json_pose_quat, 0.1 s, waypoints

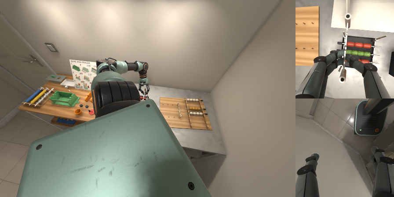R 223 -276 975, -3 -12 -99, -7 99 -12, 126, tips 0 -75 146, 12 74 147, -12 74 147. L 290 605 989, -9 -34 -93, -86 50 -10, 0, tips 0 8 145, 12 -7 146, -12 -7 146. Base. Head 66 52. Camera 81 71 1659, 25 55 -79, 91 -41 0
{"right": {"position": [0.223, -0.276, 0.975], "rotation": [0.016, 0.032, -0.998, 0.058], "gripper": 0.126, "thumb": [0.000, -0.075, 0.146], "index": [0.012, 0.074, 0.147], "middle": [-0.012, 0.074, 0.147]}, "left": {"position": [0.290, 0.605, 0.989], "rotation": [0.126, 0.481, -0.858, 0.130], "gripper": 0.000, "thumb": [0.000, 0.008, 0.145], "index": [0.012, -0.007, 0.146], "middle": [-0.012, -0.007, 0.146]}, "base": [0.000, 0.000, 0.000], "head": [1.149, 0.916]}

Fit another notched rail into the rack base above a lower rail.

{"right": {"position": [0.224, -0.277, 0.975], "rotation": [0.016, 0.032, -0.998, 0.056]}, "left": {"position": [0.235, 0.652, 0.988], "rotation": [0.129, 0.477, -0.860, 0.127], "gripper": 0.001, "thumb": [0.000, -0.001, 0.141], "index": [0.012, 0.001, 0.143], "middle": [-0.012, 0.001, 0.143]}, "head": [1.146, 0.916]}
